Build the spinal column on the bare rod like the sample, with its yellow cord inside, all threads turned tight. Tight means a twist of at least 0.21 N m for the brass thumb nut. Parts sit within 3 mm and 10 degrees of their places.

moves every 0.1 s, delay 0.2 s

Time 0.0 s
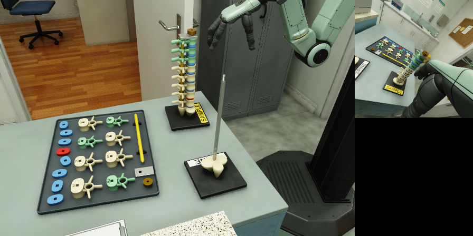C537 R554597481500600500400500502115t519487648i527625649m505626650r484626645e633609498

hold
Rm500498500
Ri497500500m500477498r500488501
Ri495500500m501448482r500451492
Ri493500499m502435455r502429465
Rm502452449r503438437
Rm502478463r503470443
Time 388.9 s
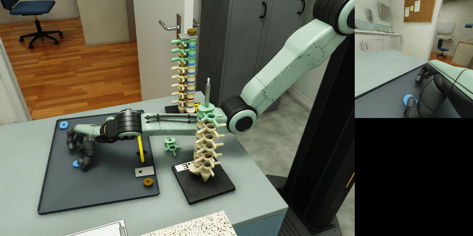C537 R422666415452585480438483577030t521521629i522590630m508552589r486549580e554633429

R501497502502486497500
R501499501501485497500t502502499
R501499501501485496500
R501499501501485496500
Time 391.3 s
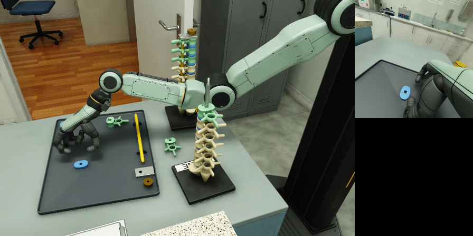C537 R427662413504594466401499487029t522523629i522590630m508552589r486549580e540621445

R501514495
R500510499
R500506500
hold
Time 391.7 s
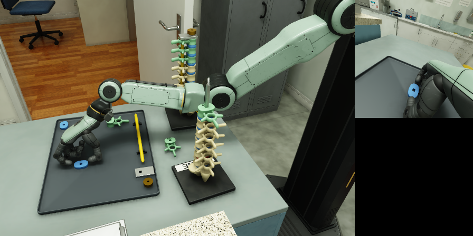C537 R428669409506594467402499479029t522523629i522590630m508552589r486549580e540621443

hold
Rt500503500i500496500
Rt500504500i500495500
Rt500504500
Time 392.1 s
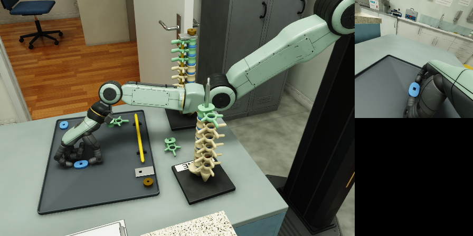C537 R428670409506594466402499480029t522523629i522590630m508552589r486549580e540621443

Rt500505500i501495500
Rt500501500i500500501
Rt500501500i500498500m500500499r500500499
Rt500502499i500497498m500500496r500500496
hold
R500499500t500504499i501496499m500500496r500500496
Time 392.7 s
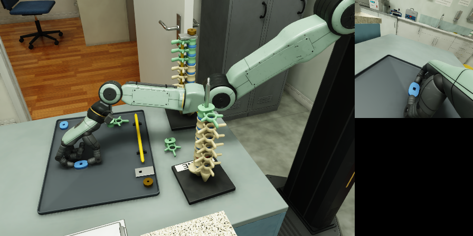C537 R428670409506594466402499480023t523526629i522585631m508552589r486549579e540621443

R500495500t499502500i500497500m500500496r500500497
R500490500m500500496r500501497
R500487500t500501500
R500484500
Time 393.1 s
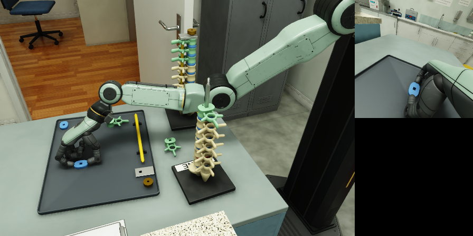C537 R428669409506594466402499480022t523527628i523585630m508552584r486549575e540621443

R500483500
R500487500
R500494500
hold
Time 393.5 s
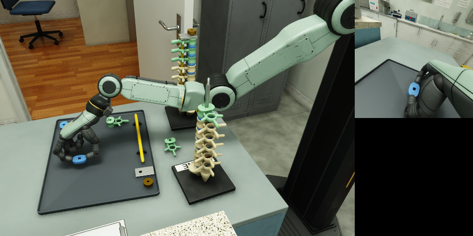C537 R428662409505594466402498480022t523527629i522585631m508552581r486550573e539620443

hold
hold
R500497500
R500493500e500494500
R500489500e500488500
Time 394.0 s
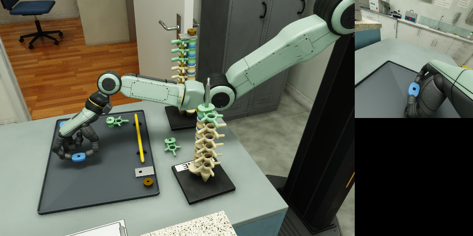C537 R428661409506594466402499480022t523527629i522585631m508552581r486550573e539620443

R500486500e500484500
R500482500e500482500
R500478500e500480500
R500475500e500479500
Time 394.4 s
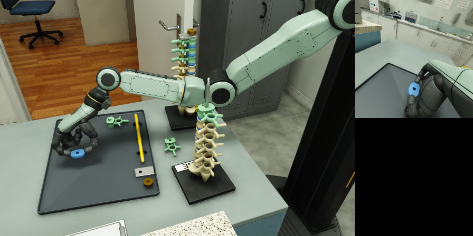C537 R428656409506594466402499480022t523527629i522585631m508552581r486550573e539616443

R500477500e500480500
R500479500e500481500
R500481500e500481500
R500481500e500481500
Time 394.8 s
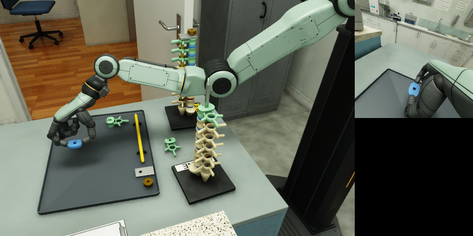C537 R428646409505594466402498480022t523527629i522585631m508552581r486550573e539607443

R500482500e500481500
R501482500e501481500
R500481500e501480500
R500481500e500480500
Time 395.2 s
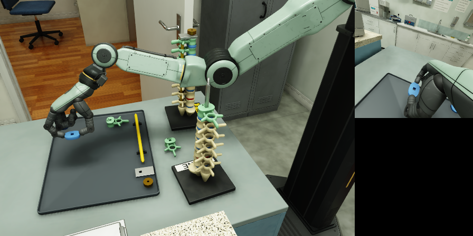C537 R428636409506594466402499480022t523527629i522585631m508552581r486550573e539596443

R500479500e500480500
R500480500e500480500
R500481500e500481500
R500482500e500482500
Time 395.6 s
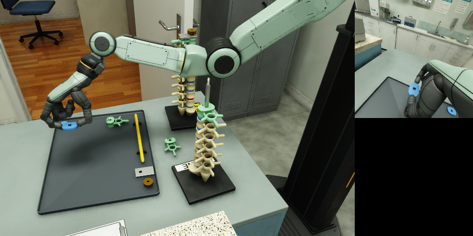C537 R428628409506594466402499480022t523527629i522585631m508552581r486550573e539589443

R500482500e500482500
R500482500e501482500
R500482500e501482500
R500482500e501482500
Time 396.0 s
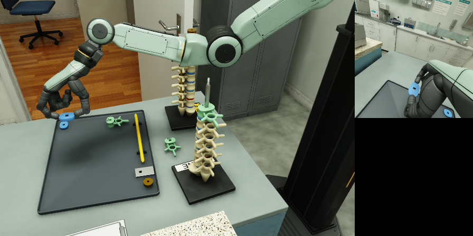C537 R428620409506594466402499480022t523527629i522585631m508552581r486550573e539581443

R500481500e500481500
R500480500e500481500
R500482500e501482500
R501482500e501482500
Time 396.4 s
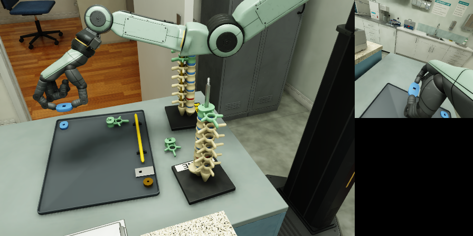C537 R428612409506594466402499480022t523527629i522585631m508552581r486550573e539572443

R501481500e501481500
R500480500e500480500
R500480500e500480500
R500480500e500480500
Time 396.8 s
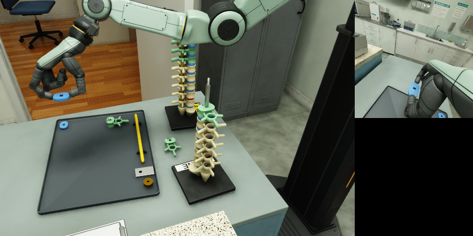C537 R428603409506594466402498480022t523527629i522585631m508552581r486550573e539564443

R500482500e500480500
R500485500e501481500
R500488500e501484500
R500492500e501490500
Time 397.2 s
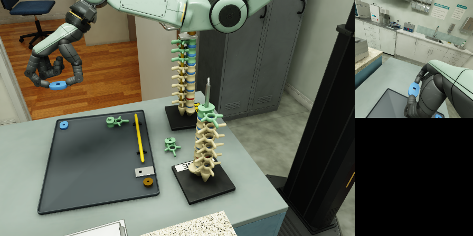C537 R428595409506594466402499480022t523527629i522585631m508552581r486550573e539555443

hold
hold
hold
hold
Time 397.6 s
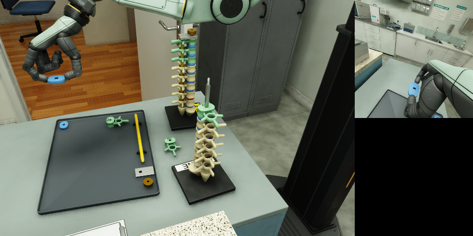C537 R428591409506594466402499480022t523527629i522585631m508552581r486550573e539550443

R512497499500499500500
R525495498
R536495498500498500500
R542494498
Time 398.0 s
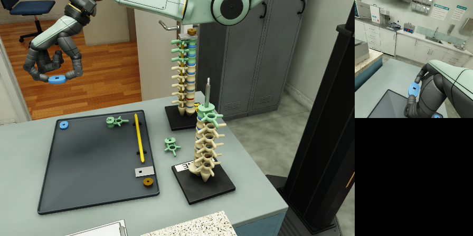C537 R430591409506594466402498479022t523527629i522585631m508552581r486550573e541552443

R546494498500498499500t500502499
R549494498500497499500
R551493498499497499500t500504499i501495499m500501499r500500499
R554493498499497499500m500501498r500501498
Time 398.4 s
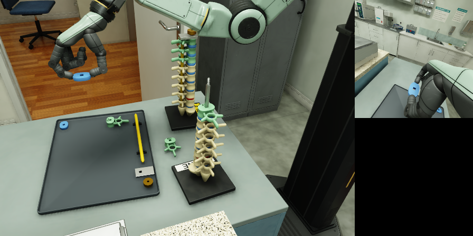C537 R448588408506594467403498477022t523527629i522585631m508552581r486550573e554565443

R555493498500497499500m500501497r500501497
R555493498500496498500
R554493497500496498500
R554493497500496498500
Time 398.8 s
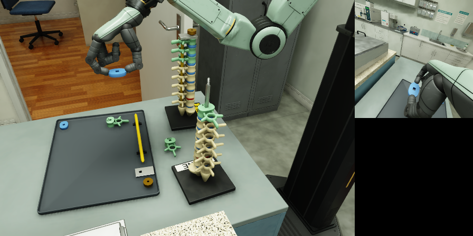C537 R471585407506594467403497474022t522527629i523584631m508553580r486551571e570576444

R554493497500496499500
R554493496500496499500
R553494495500497498500
R551495493500497498500
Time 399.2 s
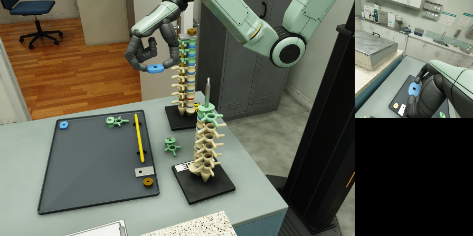C537 R495582406508594467405497469022t522527629i523584631m508554578r486551570e586583445

R543496493500497499500
R531497494500497499500
R519498496
hold
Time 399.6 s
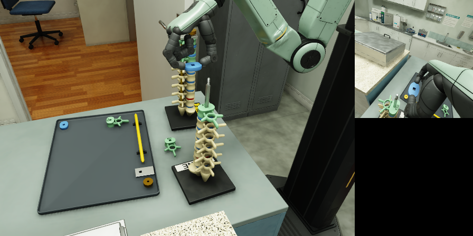C537 R517579404509594468406497466022t522527629i523584631m508554578r486551570e600587445

R501501500t500503499i500497499
Rt500502499m500500501r500500501
Rm500499502r500499502
R502500497m500499503
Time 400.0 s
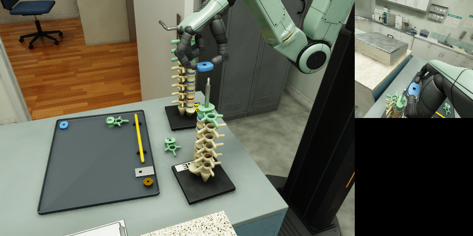C537 R522579403510594468407498464022t522527629i523584631m508554578r486551570e603587445

R504502491500501500500r500499502
R506503487500502500500
R506503487
R504504491500501500500
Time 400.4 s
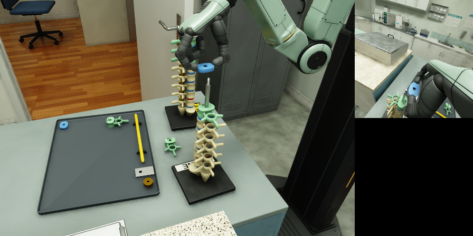C537 R523579401510594468406498465022t522527629i522584631m508553581r486550572e604588445

R502507497
R500509500
R499511500
R500513500
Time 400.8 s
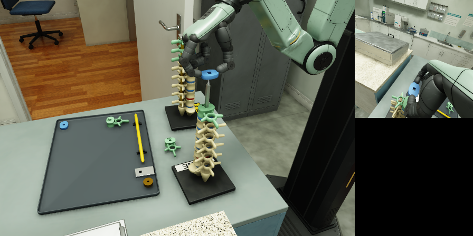C537 R525582397510594468406499466022t522527629i522584631m508553581r486550572e607588445

R500516500
R501520500
R500525500
R500527500
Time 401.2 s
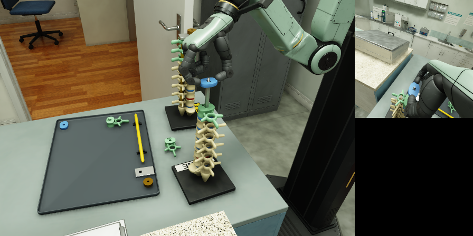C537 R524588397510594468406499466022t523527629i522584631m508553581r486550572e612588446

R500526500
R501521500
R500514500
R500507500
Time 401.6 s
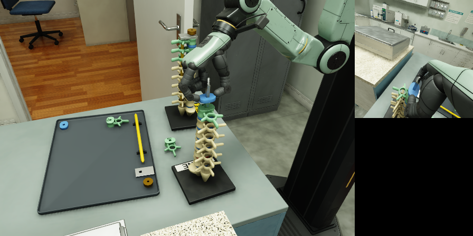C537 R524600397510594468406499466022t522527629i522584631m508553581r486550572e620589447

R500502500
hold
R500500500
hold
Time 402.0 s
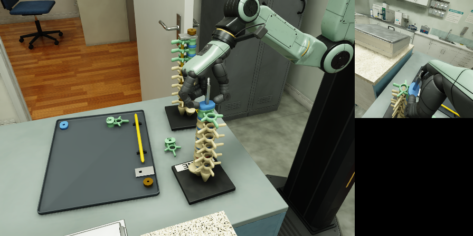C537 R524603397510594468406499466022t523527629i522584631m508553581r486550572e621589448

Rt500501500i500498500
Rt500500501i500499500
Rt500499500i500501500
hold
Rt500499499i500501499
Rt500498500i500501500
Rt499495500i499504499
Ri499504500
Rt500498500m500500503r500499503
Ri500501500m500500505r500499505
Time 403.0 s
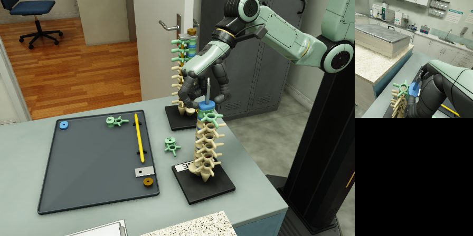C537 R524603397510594468406499466026t522524629i522587631m508553581r486550572e621589448

R499494503t500501500m500500506r500499506
R498484507m500500505
R496479511
R494482515m500500502r500500501
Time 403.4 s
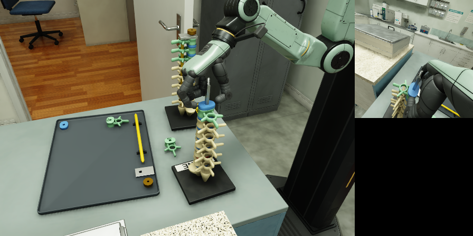C537 R524601398510594467406498466030t522522629i522590630m508552587r486548578e619589447

R495489513r500500501
R498496506
hold
hold
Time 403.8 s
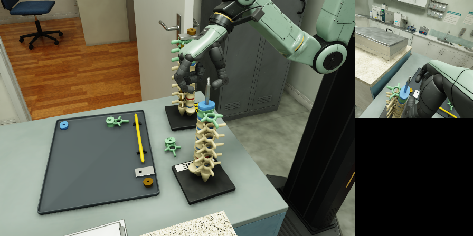C537 R522594403510594467406498466030t522522629i522590630m508552589r486548579e615589447

hold
hold
Rt500500501i500501502
Rt500495509i498508511
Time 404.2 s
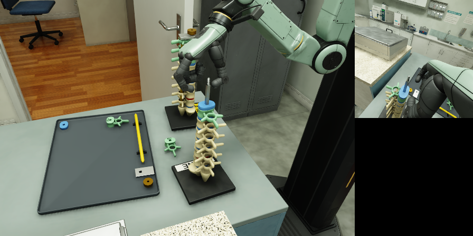C537 R522595403510594468406498466030t522522629i522590630m508552589r486548580e615589447

Rt500483518i497521518
Rt500471517i498528515
Rt501472510i500521508
Rt499481502
Rt498492499i501506499
